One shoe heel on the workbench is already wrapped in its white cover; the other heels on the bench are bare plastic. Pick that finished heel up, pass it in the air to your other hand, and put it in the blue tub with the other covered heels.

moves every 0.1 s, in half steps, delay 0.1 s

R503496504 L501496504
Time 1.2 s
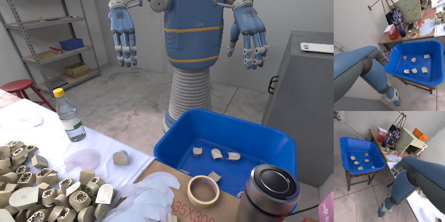C534 R450567475500600500522500402154t526483696i537667699m507668700r478668694e435418579 L585569460500600500478500598154t526517696i537333698m507332700r478331694e641443565

Ri499500500m500497500
Ri496500500m500469498r500484502
R500496502i493500499m501430477r500434490
Ri491500499m503414440r502406454
Rm503439433r504421417
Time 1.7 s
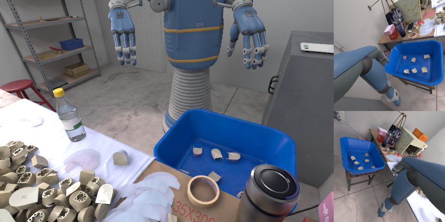C534 R450566475500600500522500402123t526483696i530667698m508596674r478601681e436418579 L584569460500600500478500598154t526517696i537333698m507332700r478331694e640443565

Rm503474452r504464426
Rm501494481
Rm500498490
Rm500500493
hold
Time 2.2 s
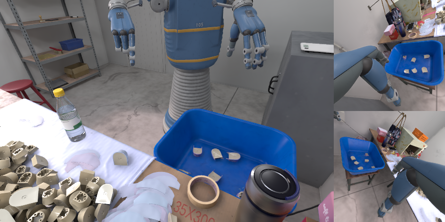C534 R450566475500600500522500402110t526482696i527667697m510570622r482565607e436418579 L584569460500600500478500598154t526517696i537333698m507332700r478331694e641443565

hold
Li498500500m500515500r500505501
Li494500500m500555488r499536498
Li491500499m502586453r501590469
Li492500499m503575429r503593429
Lm503539442r505558420
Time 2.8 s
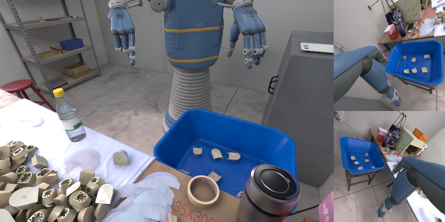C534 R450566475500600500522500402110t526482696i527667697m511570620r482565607e436418579 L584569460500600500478500598120t526517696i530335698m508408669r477402678e641443565

Lr503515446
Lm501503489r501499482
Lm501500492r500500494
hold
R502496502t500503501i500489502 Lt500497501i500504501m500500498
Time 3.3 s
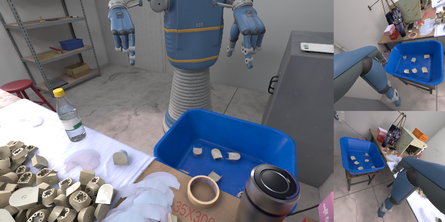C534 R450566475500600500522500402110t526482696i527667697m511570620r482565607e436418579 L585569460500600500478500598109t527518696i527336699m511430621r482435608e640443565

R504492489498502500500t500511502i500481502 L502492502498500502500t500489502i500513501
R504486469496502501500t500512501i500483501 L502488502499500504500t500489502i500512501
R504478440494506499500t500511500i500487500 L504482499499502506500t500489500i500508499
R506470417492506500500t500511500i500487500 L504478499499502506500t500490499i500509499
R508464396490508500500t500512500i500487500 L505474497499502506500t500490500i500511500
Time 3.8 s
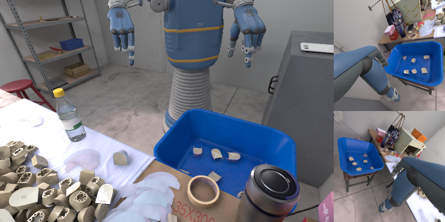C534 R451565469501600498520498402085t527496698i527644700m511570620r482565607e439418575 L584567460498600500479500598087t527504698i527351700m511430620r481435607e643443566

R507460384488510500500t500513500i500487500 L505472497500502508500t500487500i500512500
R506458378486510501500t500512500i500487500e541526428 L505468497500502510500t500487500i500505500
R506458376484510499500t500512500i500488500e536530427 L505464495498502511500t500489500i500504500
R506458376484510499500t500511500i500490500e536534427 L505460495498502513500t500499500i500504500m500500499r500500499
R505456374484512499500t500511500i500495500e536538427 L505456495498504513500t500492500i500514499m500500496r500500496
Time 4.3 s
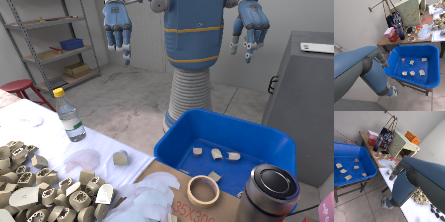C534 R452558444501600492514492401055t527516698i527623700m511570620r482565607e452421561 L585562458492600499480499598063t527486698i527364700m511430620r481435607e649442568

R507456374484512501500t500510500i500497500e538542427 L507452493499504515500t500499500i500501500m500500499r501500500
R507456374484512501500t500510500e542546426 L507452493499504516500t500488500i500508500m500500498r500500498
R509456374484510501500t500504500i500493500m500500499r500500498e546550423 L507452493499502516500t500501500i500494500m500500502r500500502
R507456374482510500500i499499500m500501500r500500499e548556423 L507454493499502516500m500500502
R507456374482512500500t500505500i500496500m500500499e550562423 L505456493499502515500
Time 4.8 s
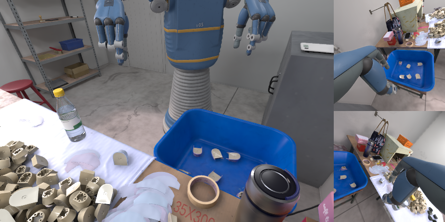C534 R453550417500599484506484401039t527528698i527617700m511570619r482565606e466428547 L585553456482598499482498598054t527480698i527371700m511430618r482435605e658443571

R503458375482512500500t499502500i499503500m500500501r500500501e553570422 L505458495498504513500
R505458374482512502500t500502500e553578420 L505462497498502513500t500501500
R505456373482512502500 L505466497498502511500
R508458380484510501500 L504470497500502510500
R508460388484510501500 L504476497500502508500
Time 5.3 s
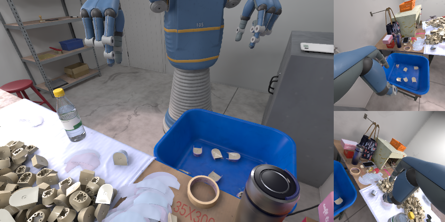C534 R454542390500597476499476403038t527531698i527619700m511570620r482565607e480442533 L585545454473596498484498599060t527484698i527367699m511430620r482435606e665445573

R506468407484508501500 L504478499499502506500
R504474428486508501500 L502480500499502506500
R501480457
L503490504
hold
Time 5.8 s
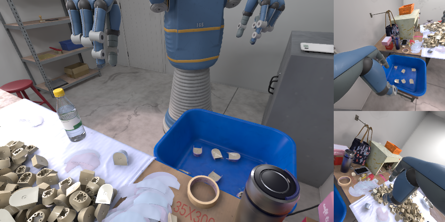C534 R455537373499595470494470405038t527531698i526619700m511570620r482565607e485452525 L585541453469595498486497599060t527484698i527367699m511430620r482435606e668446573

hold
R499494504
hold
R501496504
hold
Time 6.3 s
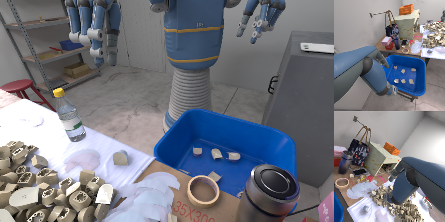C534 R455537372498595468494468405038t527531698i526619700m511570620r482565607e484452526 L586541453469595498486497599060t527484698i527367699m511430620r482435606e668446573

L501494506
hold
hold
hold
hold
